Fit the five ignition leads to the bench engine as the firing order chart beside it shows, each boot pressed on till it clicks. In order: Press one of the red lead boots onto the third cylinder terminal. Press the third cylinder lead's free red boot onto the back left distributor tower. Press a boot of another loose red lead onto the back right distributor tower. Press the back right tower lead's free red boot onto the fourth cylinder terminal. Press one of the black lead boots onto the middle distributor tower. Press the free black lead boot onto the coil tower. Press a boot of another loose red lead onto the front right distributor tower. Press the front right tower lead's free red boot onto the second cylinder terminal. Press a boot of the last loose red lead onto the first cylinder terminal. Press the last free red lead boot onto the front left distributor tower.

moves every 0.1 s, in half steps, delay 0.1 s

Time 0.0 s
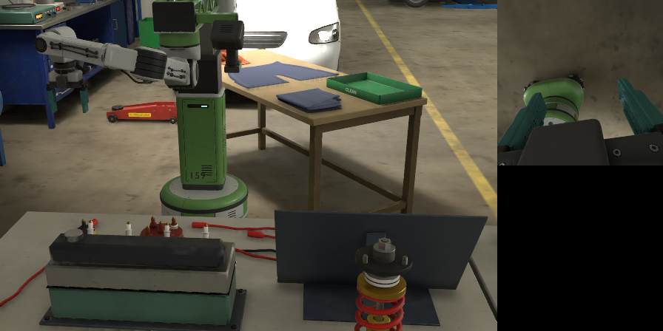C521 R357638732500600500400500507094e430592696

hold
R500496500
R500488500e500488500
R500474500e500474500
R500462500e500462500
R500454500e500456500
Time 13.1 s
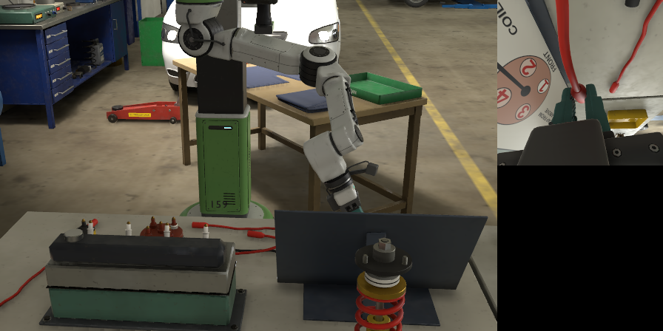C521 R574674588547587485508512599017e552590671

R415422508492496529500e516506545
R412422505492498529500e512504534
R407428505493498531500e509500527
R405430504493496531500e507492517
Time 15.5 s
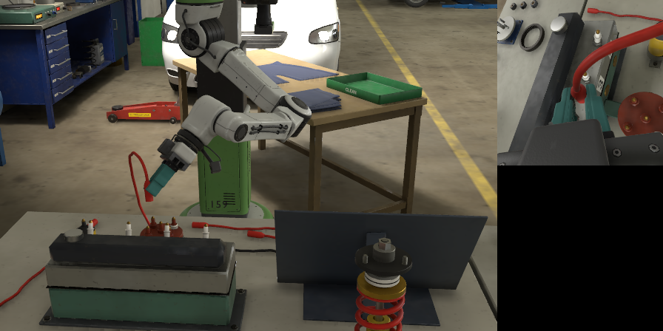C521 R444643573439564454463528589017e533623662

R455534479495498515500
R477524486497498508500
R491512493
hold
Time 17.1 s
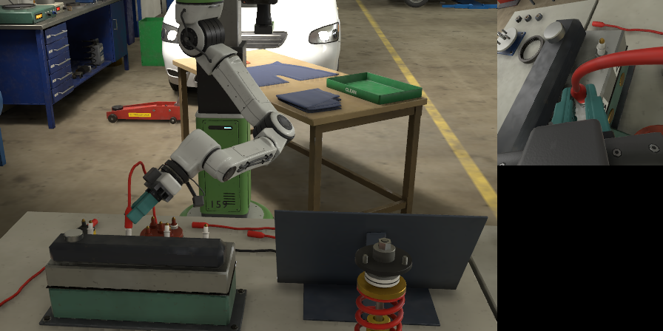C521 R435656568432555452459527587017e521635663

R502520495
hold
hold
hold
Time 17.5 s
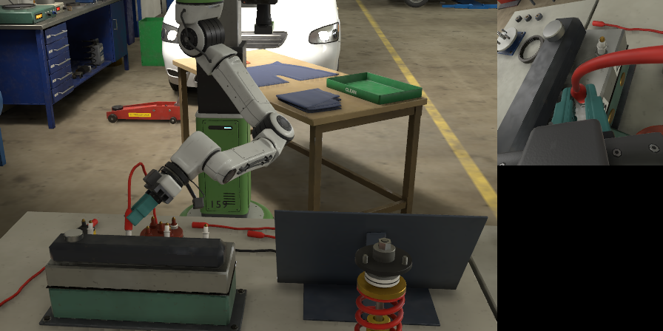C521 R435657567432555451459527587017e521636663

hold
R501512497
R502506499
R502502499
R503500501501500497510
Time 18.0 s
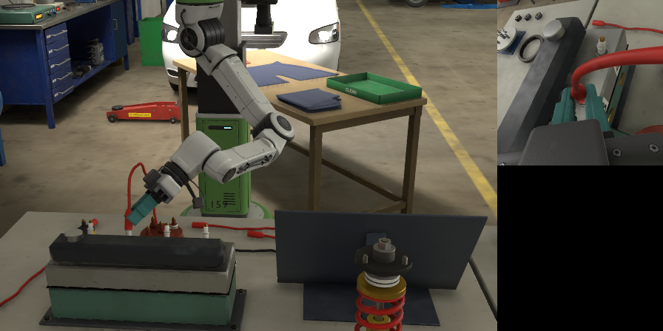C521 R435657567433556451459527587017e521636663

R503498501501500497508
hold
hold
hold
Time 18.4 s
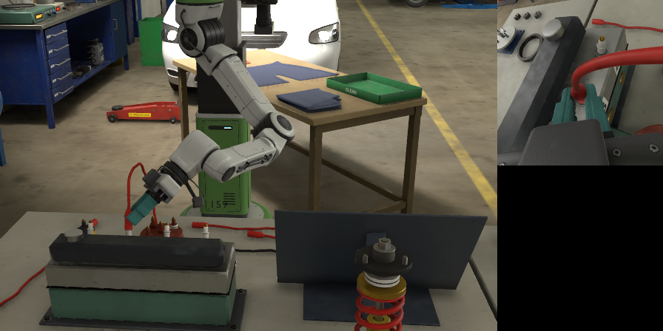C521 R435657567433557452459527587017e521635662

hold
hold
hold
R504494505
R511486511
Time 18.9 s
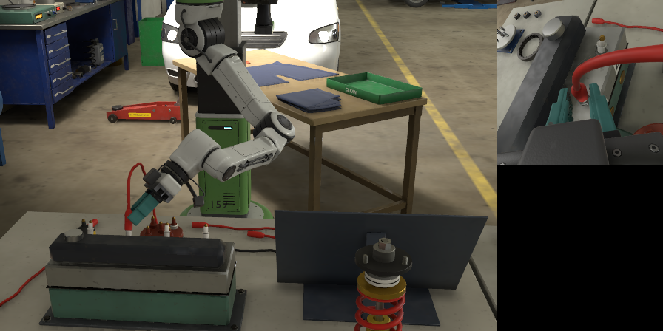C521 R435656567433557452460527587025e521635662

R525472520500496500500e526488517
R536462531503490501511
R540466546507482501500
R535480561509474501500
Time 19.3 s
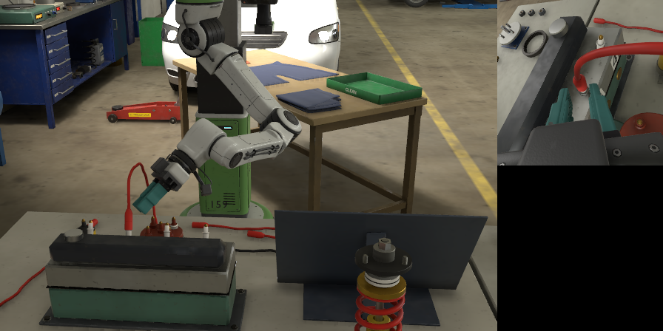C521 R441650573436557449455525586025e526633666

R525504578512468502500
R515526591513466501500
R508542596513464501500
R505548597513464501500
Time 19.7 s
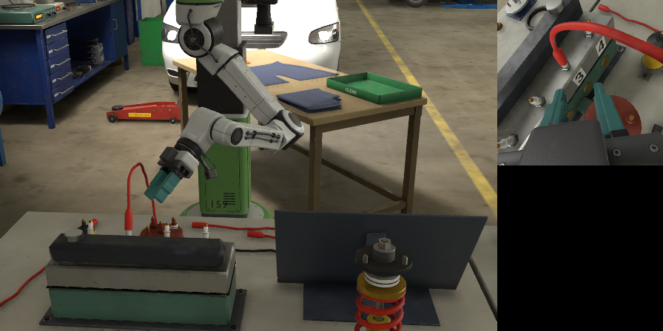C521 R446652589448561441436518575036e529639681

R503550598513464501500
R501550599513464501500
R501550599515464500500
R499552600515464500500
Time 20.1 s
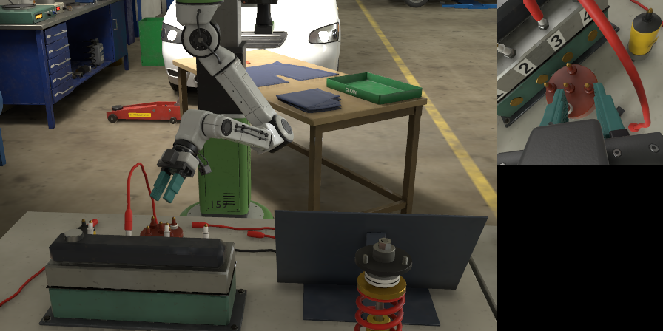C521 R447662610464566434418512557036e523649703

R499554600513464501500
R496556598513464501500
R490560592515464500500
R482564585515464500500e491504521
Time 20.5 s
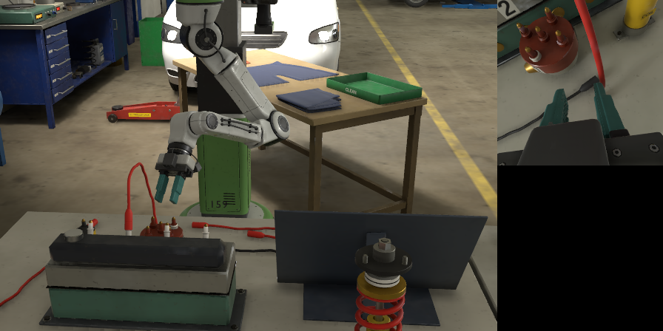C521 R446674630481572433406506534036e522650719

R478564563513466501500e493508488
R475558540511472500500e494510457
R481542516507480501500e490512452
R487526501504488500500e491510467
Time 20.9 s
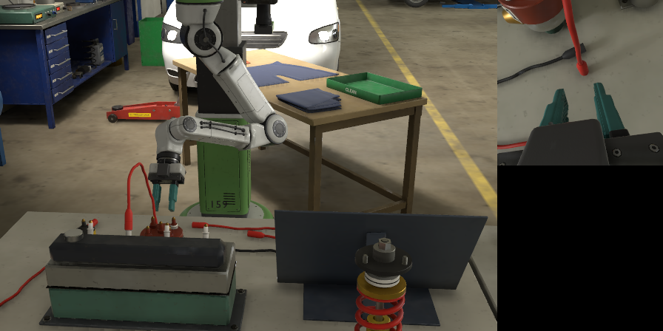C521 R442686642495577436401504513036e520652719

Re491508484
hold
hold
hold
R500500500
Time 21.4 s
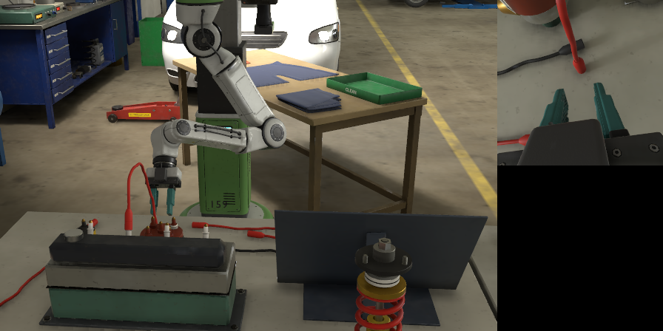C521 R441688641497578437400504509036e518653714

R500504494e503496492
R499514486496500501500e513492478
R498526473491500504500e519488462
R496536458485498506500e519488456
R496540452485498506500e509494468
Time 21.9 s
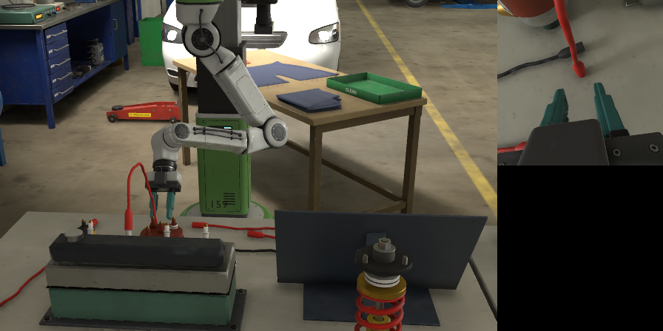C521 R440691638496576435400503509036e520652710

R496538457491500506500e496502484
R497528467
R497516477498500501500
R498508490498500501464
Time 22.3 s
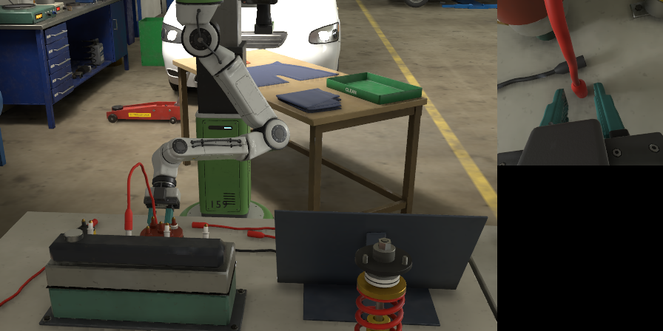C521 R440699629494571430400500508036e520652705

R500504494
R501502497
hold
hold
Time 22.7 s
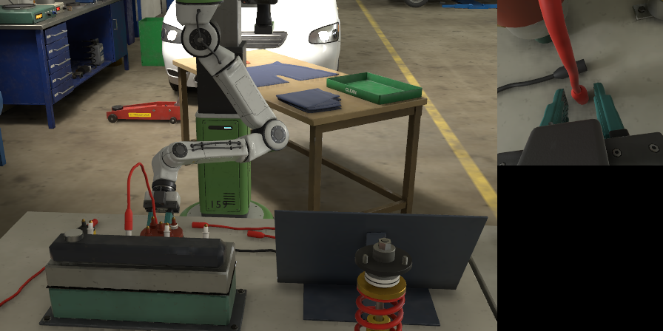C521 R439700627494571429400499508031e520652705

hold
hold
hold
hold
R500486500500502500500
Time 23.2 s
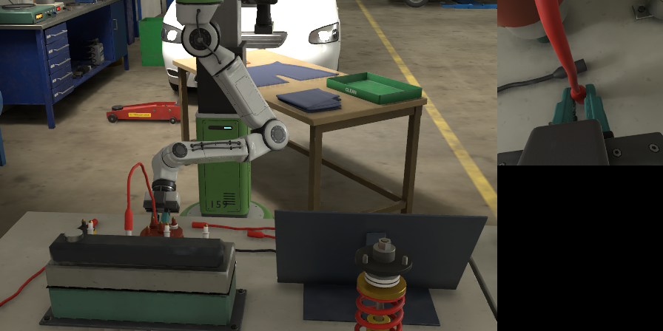C521 R439700627494571430400499508016e520652705

R500470500500504500500
R499444498500508500500
R500420494500512500500
R506404483500514500500e517488484
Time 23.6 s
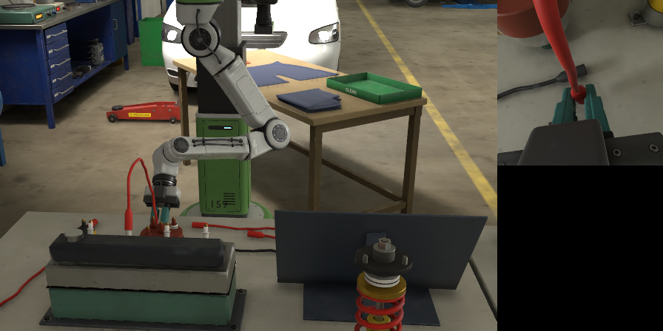C521 R439694627492571430401499511016e521651704

R511402468500518500500e516486481
R519408449498520501500
R525416434497518499500
R532428423497518499500
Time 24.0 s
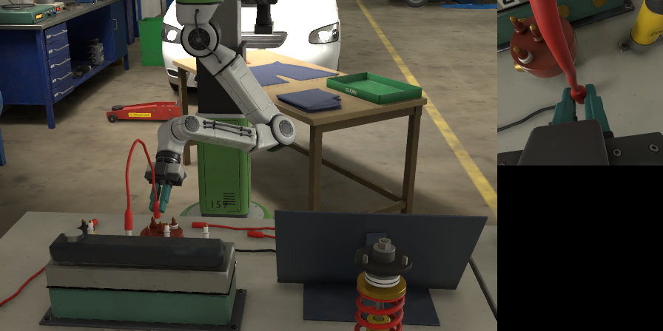C521 R442674621483571432403499523016e525647699

R536438417500518500500
R539454409500520500500
R538470407498518501500
R534492413499516503500
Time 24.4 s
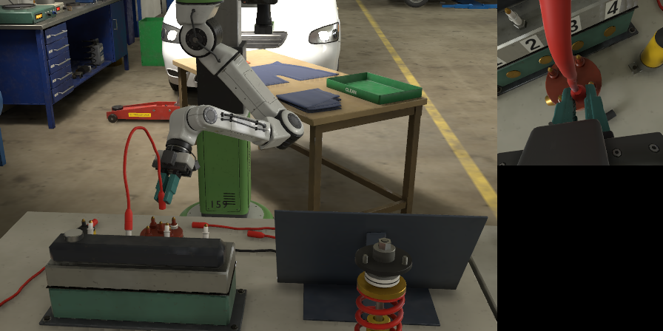C521 R449662604474571435407500536016e531640688

R526510429499514503500
R514520454498510501500
R506520476
R501512493
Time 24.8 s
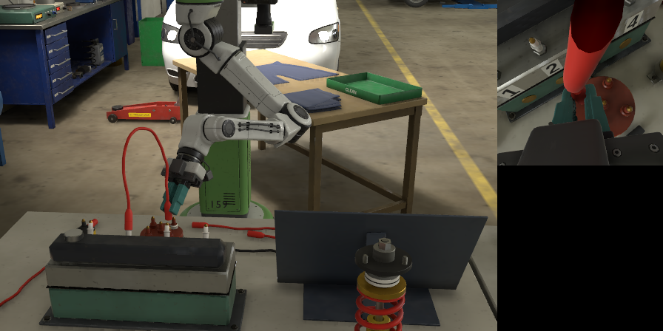C521 R454662589467570437411499546016e534633681

R500504500500500500500
hold
R500500500
hold
R500502500
R497506499
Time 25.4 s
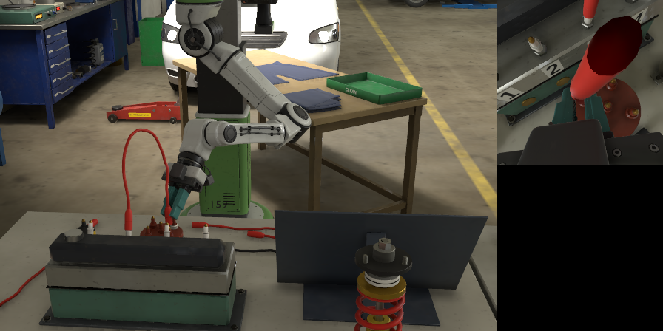C521 R454664588467570437411500546016e534634681

R497514499
R497522499
R500526500
R500528500
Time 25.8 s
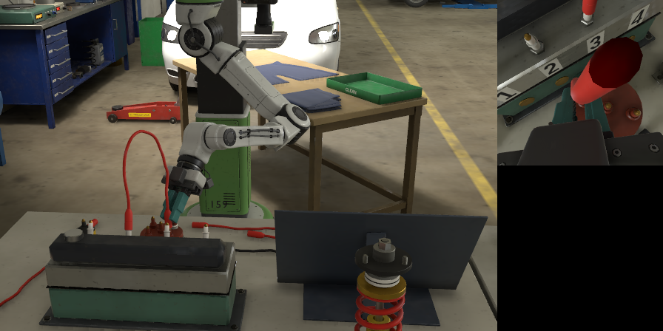C521 R454667587467570437411500546016e533635681

R500530500
R500526500
R500526500
hold
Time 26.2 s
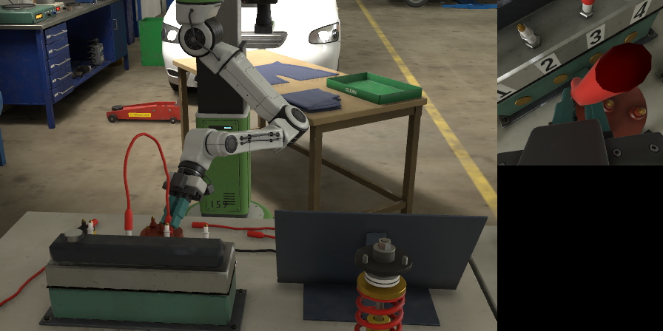C521 R454671588466569436411500546016e533636683

hold
R500512500
R500506500
R500504500
R500500500504500499510
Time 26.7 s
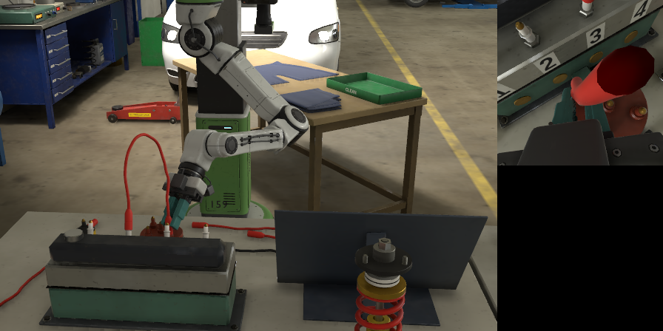C521 R454671588466569436411500546016e533636683

R500500500502500499509
hold
hold
hold
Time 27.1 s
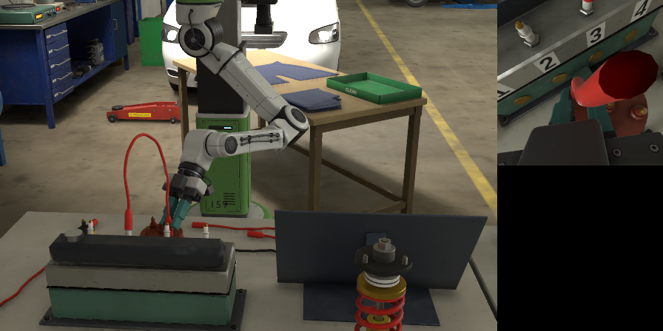C521 R454671588467570437411500546024e533636683

hold
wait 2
R503494507
R507488519502500499500
R512478534506500498500
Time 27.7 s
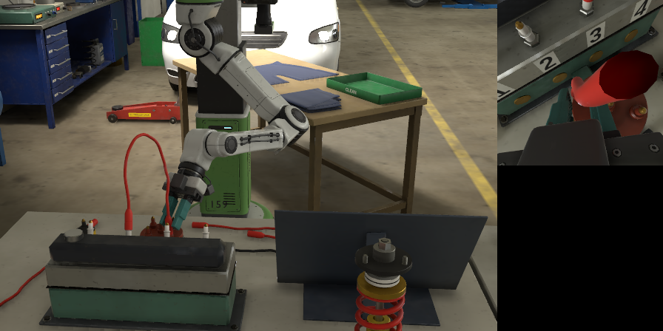C521 R454671588467570437411500546025e533636683

R514470546509500496511
R504470554517498493500
R488478556526496490500
R461490552533496487500e483484425
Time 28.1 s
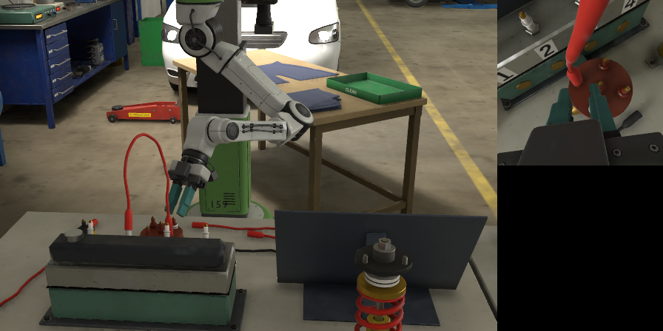C521 R456665597469575442411499546025e537633685

R439498548537496485500e462488401
R427506544537496485500e442494394
R425510543537496485500e429498399
R423512544535496486500e422500406
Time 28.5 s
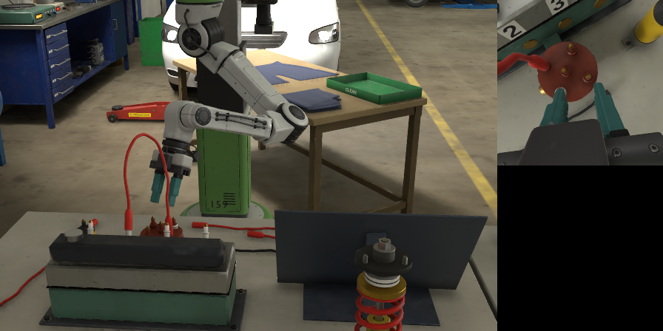C521 R446664607479590462410497543036e530631668

R424514546535496486500
R425518545537496485500e415496422
R425520545538496487500e420478420
R427522544536496488500e424464423
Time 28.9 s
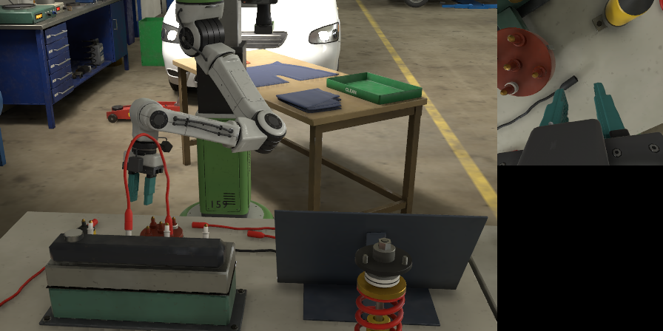C521 R430668617490599486408496539036e512631650

R429524543535498486500e422460430
R428526542535496486500e417470443
R429530543536496488500e413480455
R431532543536496488500e411488467
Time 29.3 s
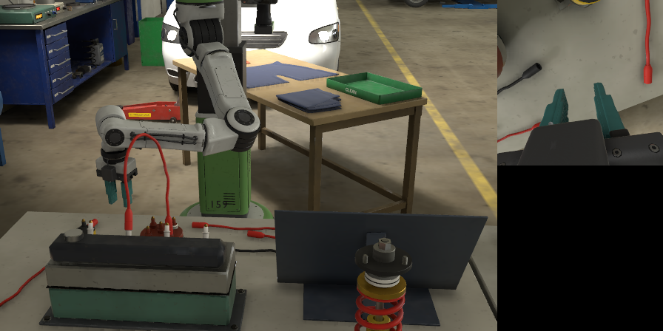C521 R415673626501599512407496535036e495623635

R432534540535496486500e406502481
R432536540535496486500e404518497
R435538541536496488500e403524506
R437538541536496488500e401520512
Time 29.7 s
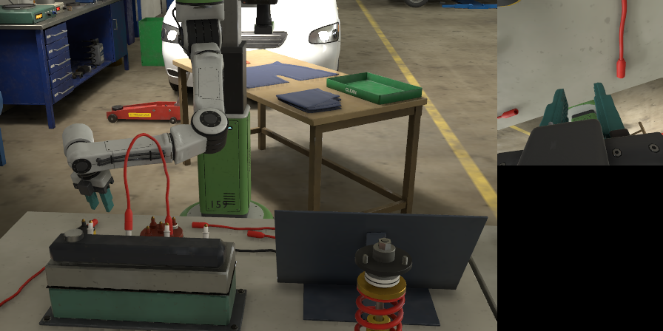C521 R400680635510592538405497532036e475623631

R438540538536496488500
R445542535533496487500
R456542530528496489500
R471534520519496493500
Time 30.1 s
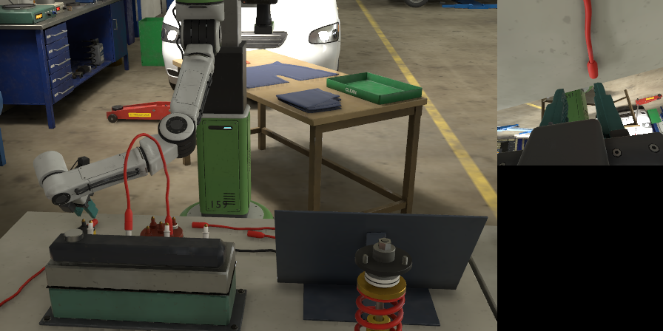C521 R388688643518578561404499529036e454627634

R487524512511498496500
R496512506
hold
hold
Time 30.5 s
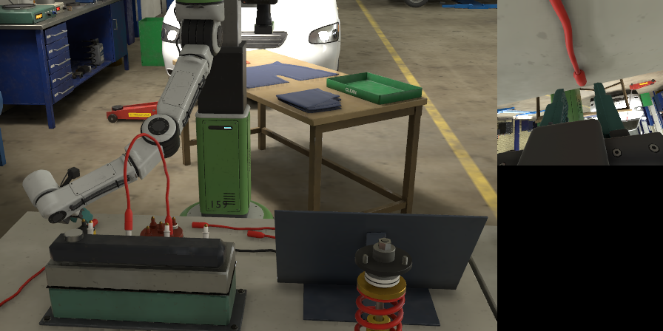C521 R384694646520570568404500527036e445629638

hold
R505508513
R509518527
R512530540
